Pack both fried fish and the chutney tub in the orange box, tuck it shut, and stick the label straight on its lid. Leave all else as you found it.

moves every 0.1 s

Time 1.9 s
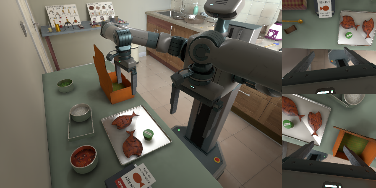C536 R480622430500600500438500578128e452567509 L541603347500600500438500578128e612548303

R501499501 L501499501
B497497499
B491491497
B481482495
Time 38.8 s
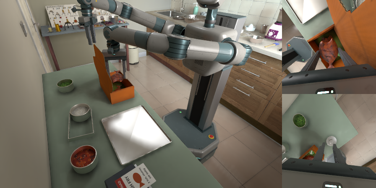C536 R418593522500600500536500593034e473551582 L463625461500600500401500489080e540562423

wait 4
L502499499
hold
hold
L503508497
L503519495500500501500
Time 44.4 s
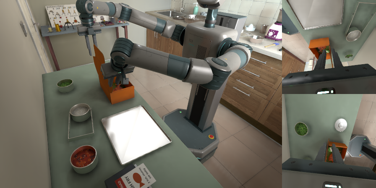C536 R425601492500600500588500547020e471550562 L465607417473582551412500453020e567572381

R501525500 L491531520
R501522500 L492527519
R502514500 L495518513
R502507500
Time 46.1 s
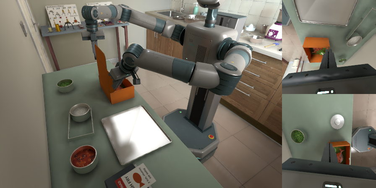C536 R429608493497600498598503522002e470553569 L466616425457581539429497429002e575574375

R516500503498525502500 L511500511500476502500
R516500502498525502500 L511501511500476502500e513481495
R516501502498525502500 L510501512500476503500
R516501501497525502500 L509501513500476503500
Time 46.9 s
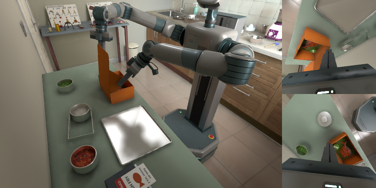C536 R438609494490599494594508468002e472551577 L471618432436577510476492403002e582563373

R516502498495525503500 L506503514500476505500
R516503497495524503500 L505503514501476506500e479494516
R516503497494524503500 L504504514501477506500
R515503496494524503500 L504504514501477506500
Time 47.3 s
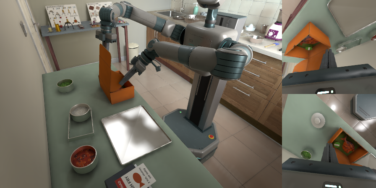C536 R442610493485599492584508447002e473550581 L472618435431572494499492400002e576561378

R515504495493524503500 L503504514501477507500
R515504495492524503500 L503505514501477508500
R514505495491523504500 L502505514501477509500
R514505495491523504500 L502506513502478510500e466510530
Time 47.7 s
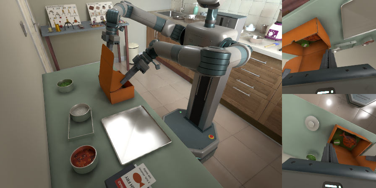C536 R446612491478597488565506425002e474549583 L472620440428565475528494404002e567562385

R514506494490522505500 L502506513501478511500
R514508495488520507500e502500507 L502508512500480513500
R515510497487518510500e502502510 L503510511499483516500
R514513500487512513500e502505514 L504512509496488518500
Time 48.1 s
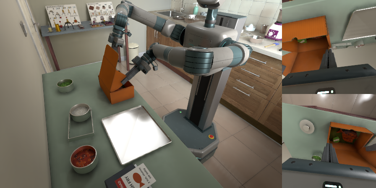C536 R450615490466592482547500412002e475549587 L472623444426553460548500412002e556566394

R514515502488507516500e501509516 L505514506494494519500e479517522
R511514503491502515500 L506513504493498516500e484508520
R509511503493500512500 L506510502493500513500e488503516
R506507502496499507500 L505506501e492501512
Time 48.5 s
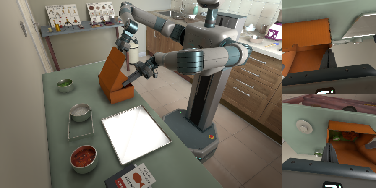C536 R453619491451583474545498411002e475552592 L473626445419536454550502413002e551569401

hold
R503501500
hold
hold
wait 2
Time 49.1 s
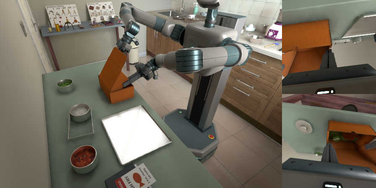C536 R453620491449582473545498411002e475553593 L473627445418534454550502413002e550569402

R503499499
hold
hold
R503499499500500500514
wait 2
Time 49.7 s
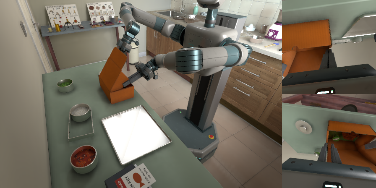C536 R454620491449582473545498411016e475553592 L473627445418534454550502413002e550569402

hold
R503497500
R507490502
R513480506
R517471510502498500500
R517467513504496499500
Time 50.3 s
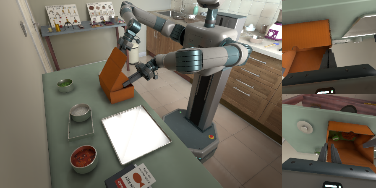C536 R456616493450582473545498411016e476551594 L473627445418534454550502413002e550569402

R511470513508491498500
R505476514512487497500e509486509
R500480514514483497500
R497481514515481496500
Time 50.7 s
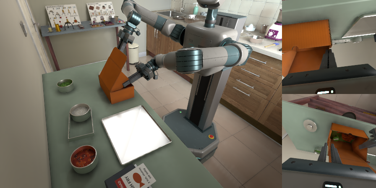C536 R459608497454586476555506417016e479546597 L473627445418534454550502413002e550569402

R496481514515480496500
R495481514514479496500
R494481510514479495500
R492481506513478495504
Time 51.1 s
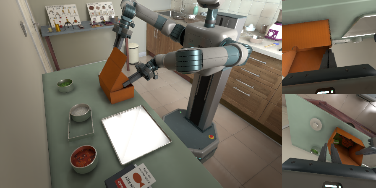C536 R457603501462590480571514431016e480545599 L473627445418534454550502413002e550569402

R490480499513478495500
R488480495512478495500
R487479491512477494500
R486479490511477494503e495490471
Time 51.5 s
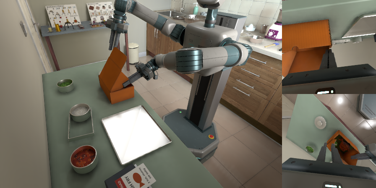C536 R453597501473595485587518454020e480543594 L473627445418534454550502413002e550569402

R485480489511477494500
R486480488510477494505
R487482486509477493500
R491484482509477493507
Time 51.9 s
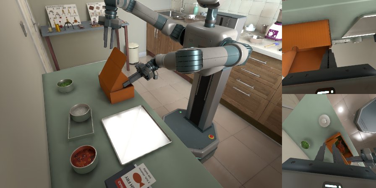C536 R448591497483598491597514479028e478540585 L473627445418534454550502413002e550569402

R496488476508477493500
R502493470507477493508
R507497465507476492500
R510500462506476492507
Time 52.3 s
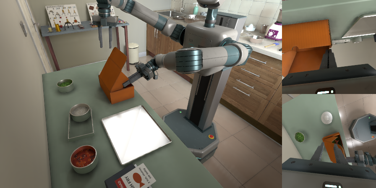C536 R447588489493600496600507505043e476539571 L473627445418534454550502413002e550569402

R512502460506476491500
R512502459505477491511
R512502459504477491500
R512502462503478491500
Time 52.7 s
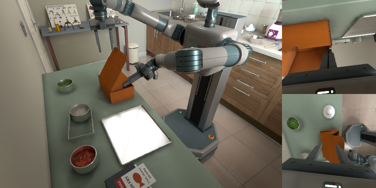C536 R449589478503600501596497527061e476540553 L473627445418534454550502413002e549569402

R516505472503482493500e504506459
R521508484502487494500
R525512497501492497500
R527516506
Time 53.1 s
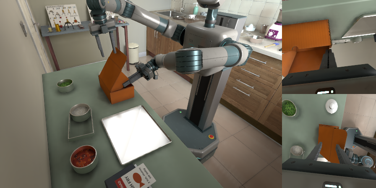C536 R454591470510599506589488545061e476542544 L473627445418534454550501413002e549569402

R525521510
R522525511
R517529508
R512532505
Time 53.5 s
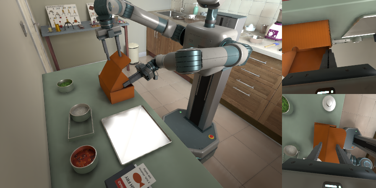C536 R462598472510599506588488547060e474544551 L474627445418533453550502413002e549569402

R504533501
R497532498
R491530495
R488527493
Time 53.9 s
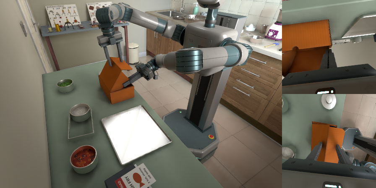C536 R462608473511599506588487547061e472549551 L473627445418534454550502413002e549569402

R487524492
R488522493e497512490
R491516495e499507494
R495510497
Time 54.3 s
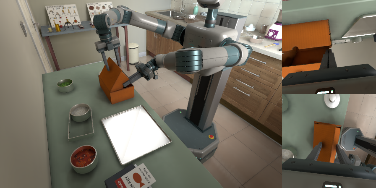C536 R458614470511599506587487547061e471552549 L474627445418534453550502413002e549569402

hold
hold
hold
R500502500500501501497
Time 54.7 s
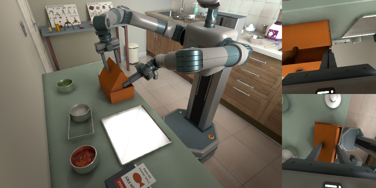C536 R458615470511599506587487547061e471552549 L474627445418534453550502413002e549569402

R500502500500501501509
hold
R501501500500500500500 L501499500500500500512
hold
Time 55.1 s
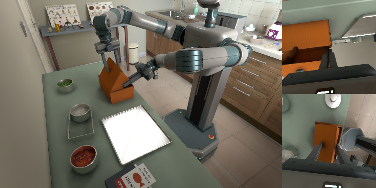C536 R458615470510599506588488547060e471552549 L474627445418534453550502413014e549569402

hold
hold
L503499501
L509496504e499490505
L517493508e498478511
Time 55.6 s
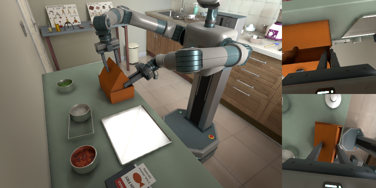C536 R458615470511599506588488547060e471552549 L474627445418534454550502413014e549568403

R502503501499501503500 L529487514e497463520
R503505502497501506500 L539484517500501500500e499453525
R505509503495500510500 L547482509e504452522
R507511504493500513500 L549484499e510453514
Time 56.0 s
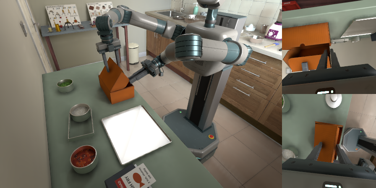C536 R458616470506600503588493547060e471552552 L484623450418534455549502413014e549556409

R507513504493500514500 L543488490e513460507
R508514504492500515500 L534491487e513471502
R507514504492500515500 L522495490e509483499
R507515504492500516500
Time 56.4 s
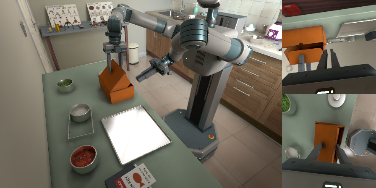C536 R460620472490599495588512547060e471551560 L495620447417534455549502413014e552545411

R506515503492500515500 L505499497
R506515503492500515500
R505513502493500513500
R504511502495500510500
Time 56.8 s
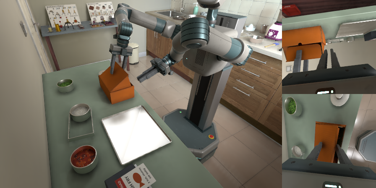C536 R462624472475596487585528545060e471551566 L496620446418534454549502413014e553544411

R503507501497500506500
hold
hold
hold
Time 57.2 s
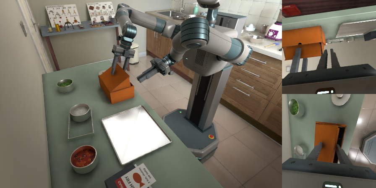C536 R462626473468593483582536544061e471552567 L496620446418534454549502413014e553544411

hold
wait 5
R501503500499500502500 L502499488497501498500
R502504501499500503504 L502499474493502496504
R503504502500500501500 L503498455488504493500e529482472
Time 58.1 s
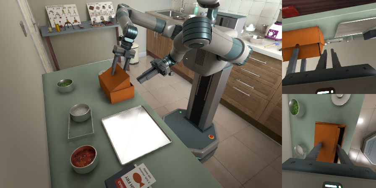C536 R463626473466592482581538544065e471552568 L496620442418534454548497412018e555543409

R503501502502500497506 L504498441484506490500e540475465
R505500503504500493500 L504497431481507488500
R505498503505500491507 L504497427480508486504e557488447
R507498505506499489500 L504497425480508486500e563505436
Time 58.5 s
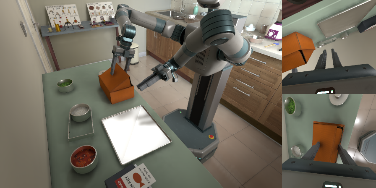C536 R464627474472595485583532545078e470552567 L497619425419535453541477412022e568536397

R507497504506499489510 L505498425480508486503e569520429
R509498505506500489500 L505498424479509486500e572528432
R509498504506500489507 L505497424479509486500e574533438
R510500505506500489500 L505497425479509486500e574536445
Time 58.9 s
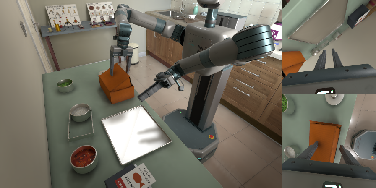C536 R465626475484598491586518547096e470552566 L498619398420538453526450417025e589543376

R509502505506500489500 L505497425479509486505e572539453
R509506505506500490500 L505498426479509486500e569540460
R508510504505500490500 L506499426479509486500e565541467
R507514504504500492500 L508501427479509486500e560541473
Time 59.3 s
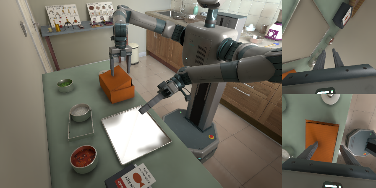C536 R467627476494600497588507548096e470553564 L499618375422539452509430429030e612554363

R506517503503500494500 L509503428479510486504e555540479
R505518503 L512505429479510486500e552539483
R503516502 L514507431479510486503e547539487
R503512502 L516510432479510486500e543537490
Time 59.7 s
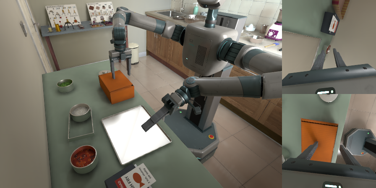C536 R468632476497600498588503548096e469556563 L502620353423541451490417446037e629566357

R502506501 L518512433479510486500e536529494
R502495501 L522516435480509486500e534525496
R500485501 L524518440481509487503e531519498
R493472501501499499500 L523518450484508488500e524517499
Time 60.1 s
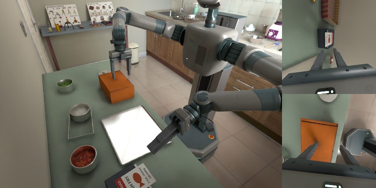C536 R468631476498600499588503548095e469556562 L509626333424542450473410466040e641575355

R482463501 L519513461487506491500e518515499
R467464502501500499500 L513508477491504494500e509510500
R455469502e503493492 Le504507499
R447475502e502498489
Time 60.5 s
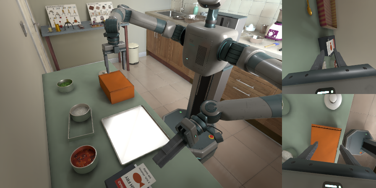C536 R461621476499600500588501548095e470553562 L513629325425542450465409476040e646579355

R447477502500500499500e501498486 L500499500
R455482502
R466486502
R479492502
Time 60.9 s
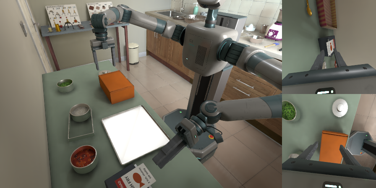C536 R445615476500600500588500548095e471552558 L513629324425542450465409476040e646579355

hold
hold
R499499501
hold
R500499501500500500500
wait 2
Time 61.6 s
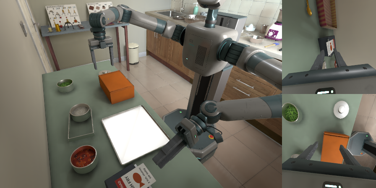C536 R443614476500600500588500548095e471552557 L513629325425542450465409476040e646579355

hold
hold
R500499502
R499500503 L500498502
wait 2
L500498502
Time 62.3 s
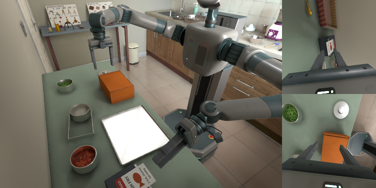C536 R442614477500600500588500548095e471552558 L513629325425542450465409476040e646579355

hold
hold
L494500498
L487503494500500500496
L481505491
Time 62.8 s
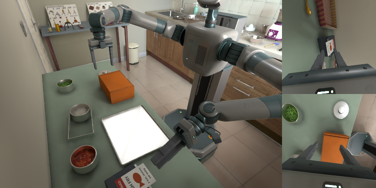C536 R442614477500600500588500548095e471552558 L510629324425542450465409476036e645579355

L479506489500500500491
L481506489
L484505491
L490503494
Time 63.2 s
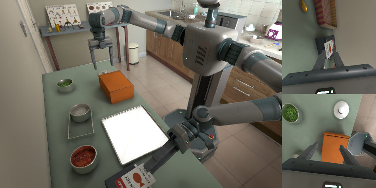C536 R442614477500600500588500548095e471552558 L505631320425542450465409476031e638580355

hold
L498500500
L500499501500500500469
L500498501
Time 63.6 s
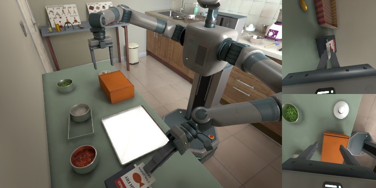C536 R443614477500600500588500548095e471552558 L504632320425542450465409476001e637580355

hold
hold
hold
hold
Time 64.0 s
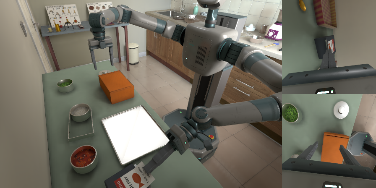C536 R442614477500600500588500548095e471552558 L503632320425542450465409476000e637580355

L500499500
L500490500e497491501
L500477501
L500458503
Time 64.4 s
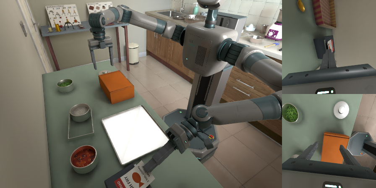C536 R442614477500600500588500548095e471553558 L503628319425542450465409476000e637578355

L499444508
L496445522e496471504
L492454538e490474504
L487470554499501500500e482481503
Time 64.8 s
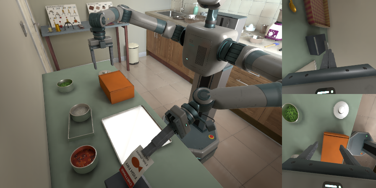C536 R442614477500600500588500548095e471552558 L502613326425542450465409476000e637570356

L484482564e474488503
L482489570e469491503
L482493572500501501500e462491505
L482493574
